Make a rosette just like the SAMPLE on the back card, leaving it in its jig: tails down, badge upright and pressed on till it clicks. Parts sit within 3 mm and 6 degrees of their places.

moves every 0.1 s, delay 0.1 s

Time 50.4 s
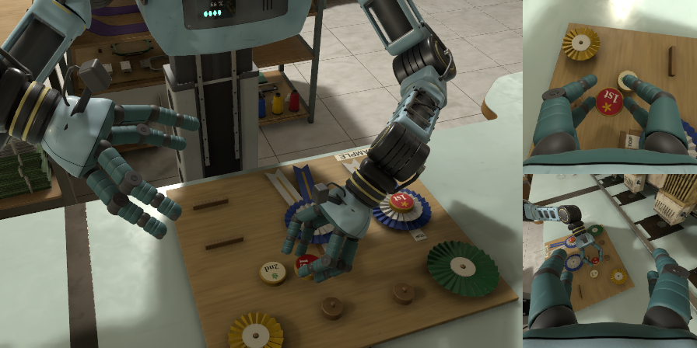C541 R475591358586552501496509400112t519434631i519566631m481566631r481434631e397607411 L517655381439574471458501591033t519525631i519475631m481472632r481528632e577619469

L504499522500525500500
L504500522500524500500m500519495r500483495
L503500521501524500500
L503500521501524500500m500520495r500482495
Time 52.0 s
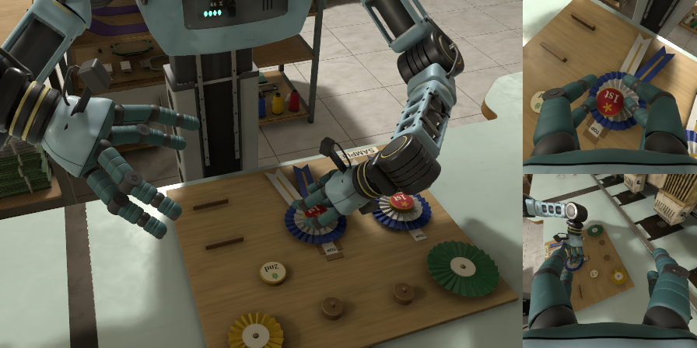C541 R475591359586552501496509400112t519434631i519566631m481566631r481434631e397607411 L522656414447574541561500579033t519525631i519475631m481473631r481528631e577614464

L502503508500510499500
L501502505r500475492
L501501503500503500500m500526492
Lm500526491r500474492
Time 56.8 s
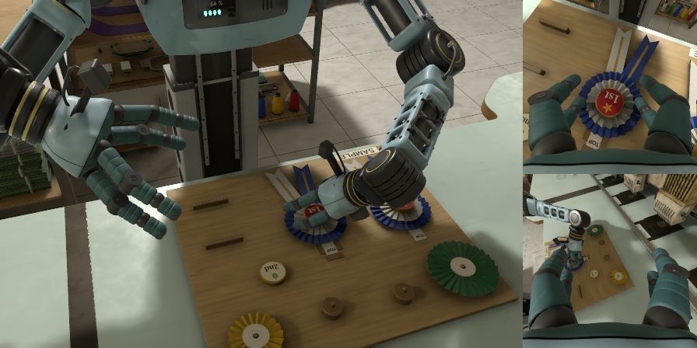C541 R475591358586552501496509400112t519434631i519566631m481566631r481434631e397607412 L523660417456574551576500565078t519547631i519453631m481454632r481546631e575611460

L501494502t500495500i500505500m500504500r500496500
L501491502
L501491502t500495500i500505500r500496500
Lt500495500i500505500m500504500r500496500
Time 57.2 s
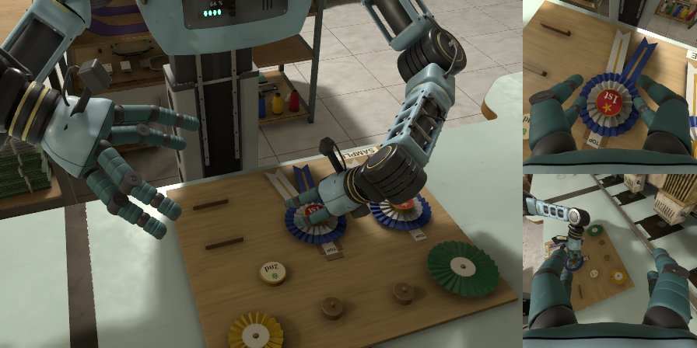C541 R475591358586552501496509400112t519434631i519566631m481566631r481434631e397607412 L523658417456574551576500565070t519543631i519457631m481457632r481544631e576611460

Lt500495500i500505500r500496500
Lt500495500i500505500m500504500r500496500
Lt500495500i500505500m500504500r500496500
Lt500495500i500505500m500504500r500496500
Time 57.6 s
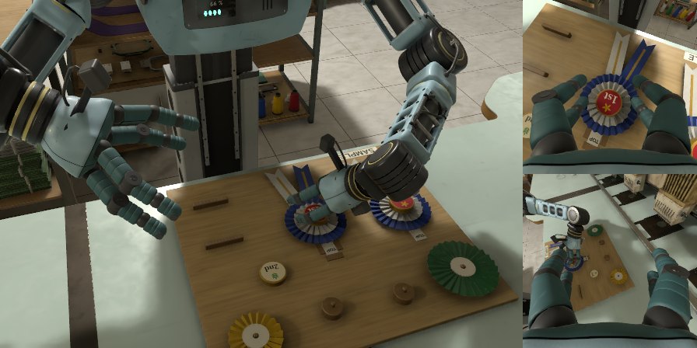C541 R475591358586552501496509400112t519434631i519566631m481566631r481434631e397607412 L523657417456574551576500565059t519537631i519462631m481460632r481540631e576611460

Lt500495500i500505500m500504500r500495500
Lt500495500i500505500m500504500r500495500
Lt500495500i500505500m500505500r500495500
Lt500495500i500505500m500505500r500495500
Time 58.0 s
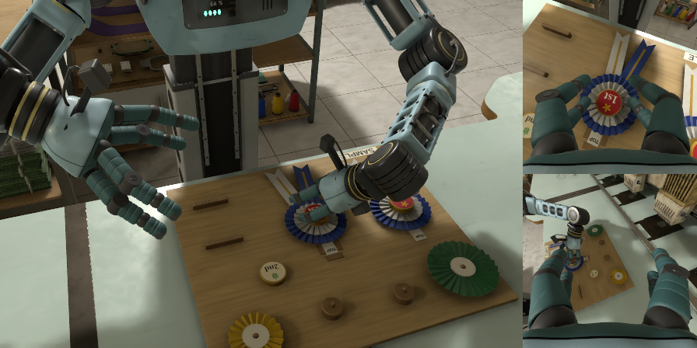C541 R475591358586552501496509400112t519434631i519566631m481566631r481434631e397607412 L523657417456574551576500565048t519531631i519467631m481464632r481535631e576611460

Lt500495500i500505500m500505500r500495500
Lt500495500i500505500m500505500r500495500
Lt500494500i500505500m500506500r500494500
Lt500494500i500506500m500506500r500494500
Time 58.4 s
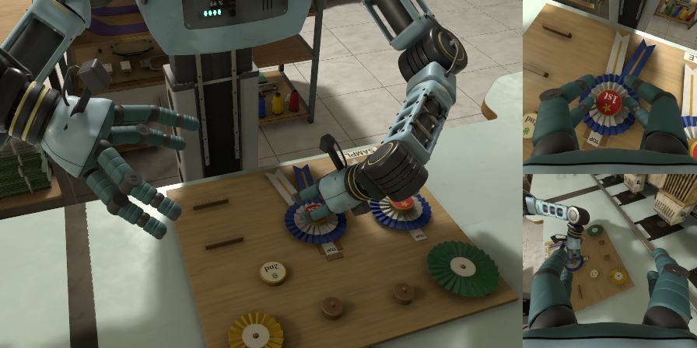C541 R475591358586552501496509400112t519434631i519566631m481566631r481434631e397607412 L523657417456574551576500565037t519526631i519473631m481469632r481530632e576611460

Lt500494500i500506500m500506500r500494500
L500501501t500494500i500506500m500506500r500494500
L500503501t500494500i500506500m500506500r500494500
L500505501t500494500i500506500m500507500r500494500
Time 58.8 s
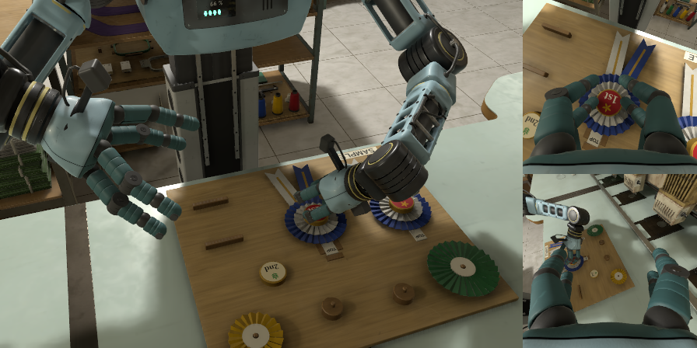C541 R475591358586552501496509400112t519434631i519566631m481566631r481434631e397607412 L523657417456574551576500565023t519518631i519479631m481476632r481523632e576611460

L500507502t500494500i500506500m500507500r500494500
L500508502t500494500i500506500m500507500r500498500
L501510502t500494500i500506500m500502499r500498499
L501512502t500494500i500506500
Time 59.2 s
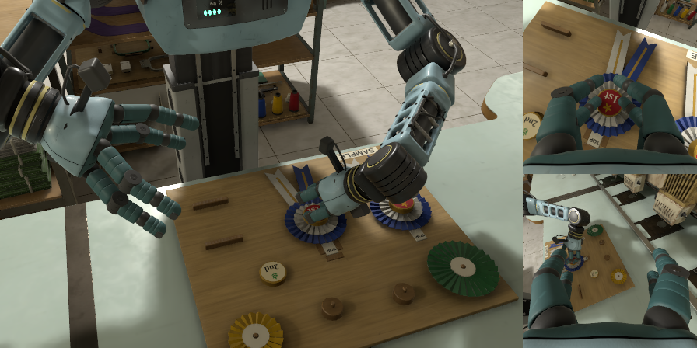C541 R475591359586552501496509400112t519434631i519566631m481566631r481434631e397607412 L523658417456574551576500565009t519511631i519486631m481480632r481521632e576611460

L501513502t500494500i500506500
Li500506500m500501500r500499500
Li500506499m500499500r500501500
Lt500496498i500506497m500506499r500494499
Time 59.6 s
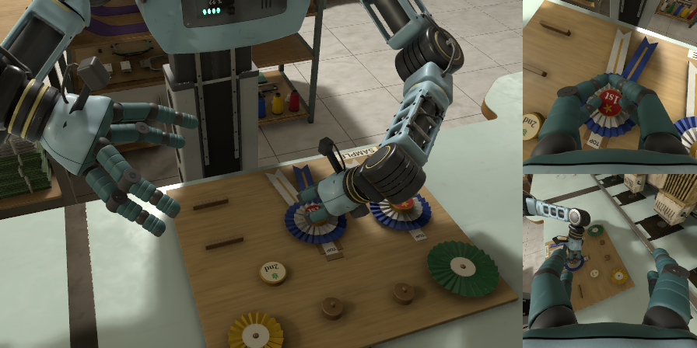C541 R475591359586551501496508400112t519434631i519566631m481566631r481434631e397607412 L523659417456574551576501565000t519505632i519491632m481480631r481522631e575611459

Lt500492496i500511494m500511497r500488497
Lt500496498i500504498m500504500r500495500
Li500504498
hold
Lt500498499i500504498
L502509502i500504498
L502503502
L503493502501499500500t500501499i500501499m500502500r500496500
L505479503500498500500t500515501i500487501m500493501r500506501
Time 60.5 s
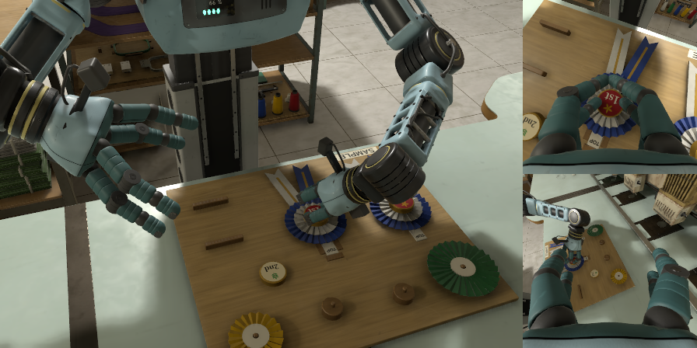C541 R475591359586551501496509400112t519434631i519566631m481566631r481434631e397607411 L523659417457575551576500565000t519505631i519492631m481480630r481522630e575611460

L507468505500493500500t500530502i500471502m500482501r500517501e520486506
L508465507500487500500t500536500i500466500m500478500r500521500e528483513
L510470510500481500500r500517500
L512475509500478501500t500513498
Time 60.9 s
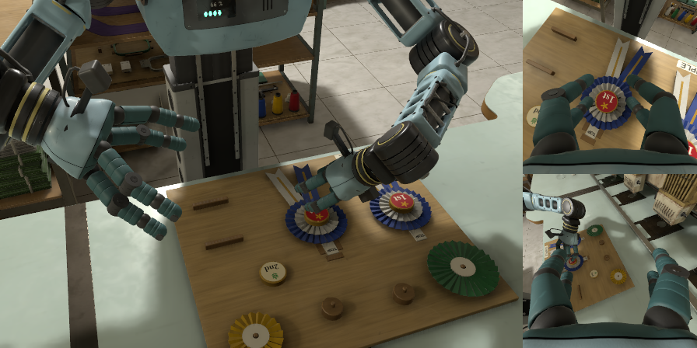C541 R475591358586552501496509400112t519434631i519566631m481566631r481434631e397607411 L525650418453575546570500572053t519535632i519466632m481464632r481536631e581608462

L514478509500476501500
L514481508501476501500i500498500
L514482508501475501500
L513483508500476501500
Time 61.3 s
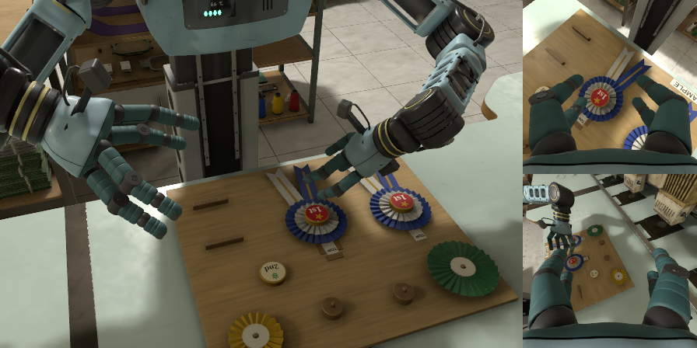C541 R475591358586552501496509400112t519434631i519566631m481566631r481434631e397607411 L529643420442575532548500588070t519543631i519457631m481458631r481542631e591606472

L513483508500476501500
L513484509500476501500
L513484509500477501500
L513484508500478500500
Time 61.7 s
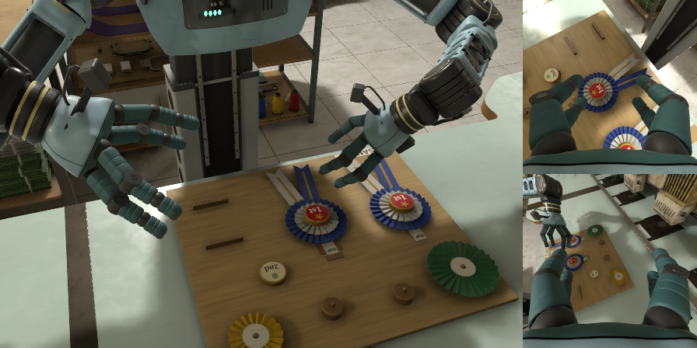C541 R475591359586552501496509400112t519434631i519566631m481566631r481434631e397607411 L533637422435574514522501598070t519543631i519457631m481458631r481543631e598603483

L511485507500482500500
L509488506500487500500
L506492505500492501500
L504495503
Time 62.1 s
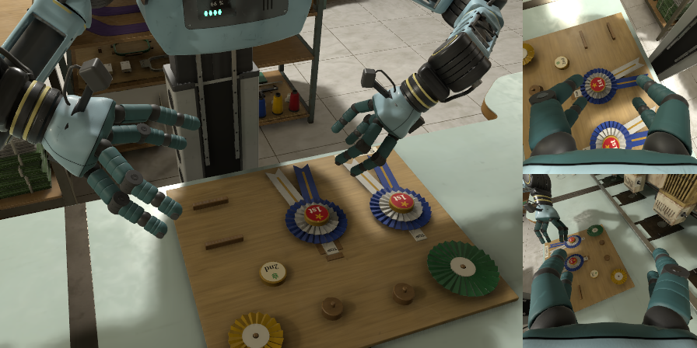C541 R476591359586552501496509400112t519434631i519566631m481566631r481434631e397607411 L537633424433575501502501600070t519543631i519457631m481458631r481543631e602599493

L502498502500498500500
L500499501500499500500
hold
hold
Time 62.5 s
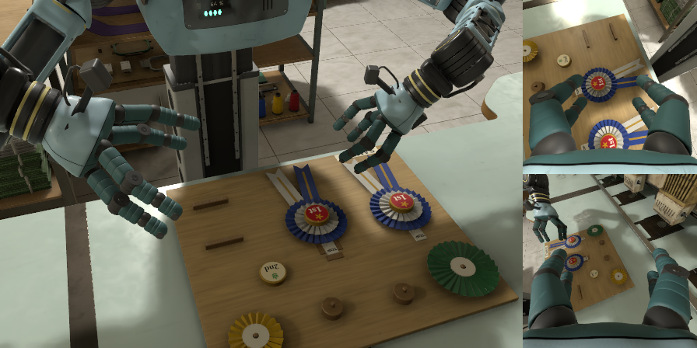C541 R476591359586552501496509400112t519434631i519566631m481566631r481434631e397607411 L537632424433574499499501600070t519543631i519457631m481458631r481543631e603598495

hold
hold
hold
hold
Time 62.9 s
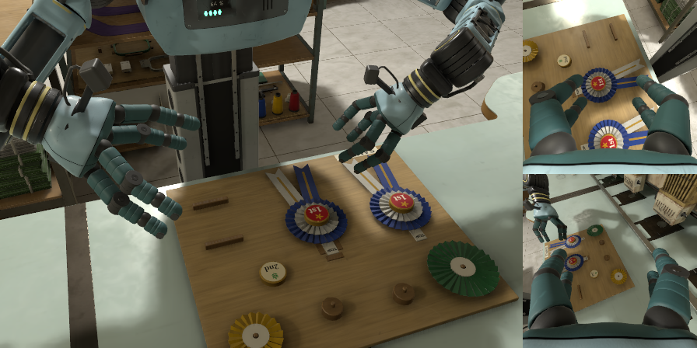C541 R476591359586552501496509400112t519434631i519566631m481566631r481434631e397607411 L537632424433574499499501600070t519543631i519457631m481458631r481543631e603598495

hold
hold
hold
hold
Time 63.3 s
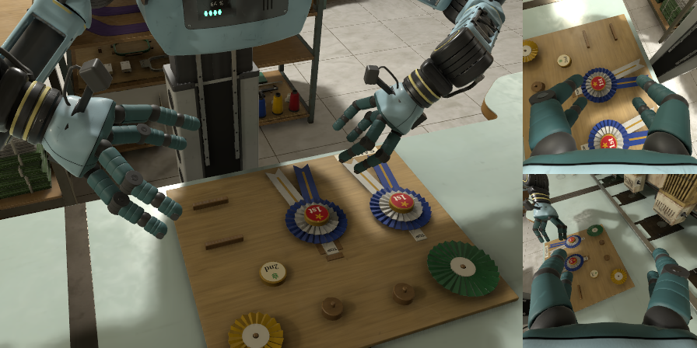C541 R476591359586552501496509400112t519434631i519566631m481566631r481434631e397607411 L537632424433574499499500600070t519543631i519457631m481458631r481543631e603598495

done
